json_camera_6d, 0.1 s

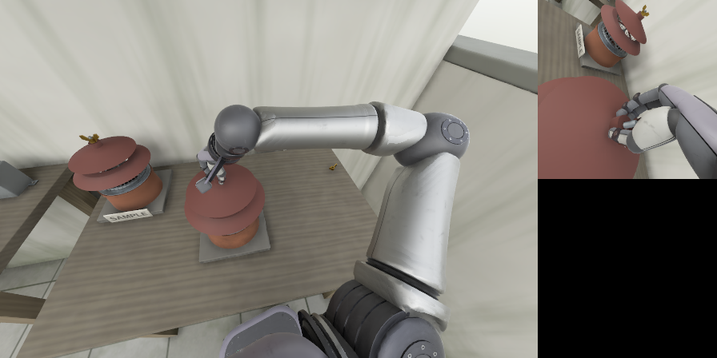R -126 -4 438, 1 62 79, -78 -49 40, 17, tips 14 24 104, 19 52 105, 4 56 106, -11 49 102. Base. Camera 585, 0 -66 -75
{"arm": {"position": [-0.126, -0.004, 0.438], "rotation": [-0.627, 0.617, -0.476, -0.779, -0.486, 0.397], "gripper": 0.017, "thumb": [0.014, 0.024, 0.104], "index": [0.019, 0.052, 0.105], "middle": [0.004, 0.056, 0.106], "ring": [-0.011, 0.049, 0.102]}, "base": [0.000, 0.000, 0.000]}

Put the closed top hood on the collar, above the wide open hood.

{"arm": {"position": [-0.127, -0.010, 0.430], "rotation": [-0.627, 0.617, -0.476, -0.779, -0.486, 0.397], "gripper": 0.005, "thumb": [0.014, 0.023, 0.104], "index": [0.019, 0.053, 0.105], "middle": [0.004, 0.057, 0.106], "ring": [-0.011, 0.050, 0.102]}, "base": [0.000, 0.000, 0.000]}
